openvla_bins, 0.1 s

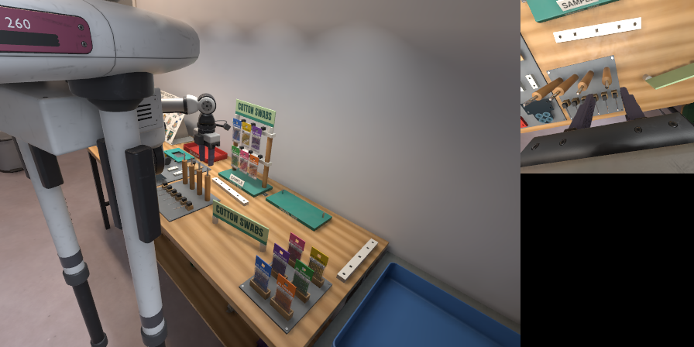R -215 -52 1011, -10 89 44, 71 37 -59, 46. Base. Camera 1404, 10 -89 -45

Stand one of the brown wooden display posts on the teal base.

128 135 132 129 129 130 107 128 128 128
